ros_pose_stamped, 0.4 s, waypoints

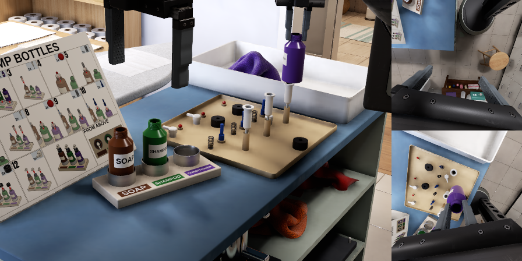R 341 -412 261, 1 -1 -100, -95 -31 0, 26. L 387 358 406, 1 0 -100, -91 42 0, 110. Base. Camera 80 1046 650, 30 -86 -40, -94 -34 3
right_pose: {position: {x: 0.3410, y: -0.4117, z: 0.2610}, orientation: {x: 0.808, y: -0.589, z: 0.004, w: 0.001}}
right_gripper: {position: 0.0264}
left_pose: {position: {x: 0.3874, y: 0.3577, z: 0.4057}, orientation: {x: -0.537, y: 0.843, z: 0.000, w: 0.003}}
left_gripper: {position: 0.1100}
base: {forward: 0.0000, left: 0.0000, turn_left: 0.000}

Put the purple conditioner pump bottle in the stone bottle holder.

right_pose: {position: {x: 0.3787, y: -0.3203, z: 0.2600}, orientation: {x: 0.968, y: -0.250, z: 0.001, w: -0.001}}
right_gripper: {position: 0.0000}
left_pose: {position: {x: 0.3889, y: 0.3588, z: 0.4046}, orientation: {x: -0.537, y: 0.843, z: -0.001, w: 0.002}}
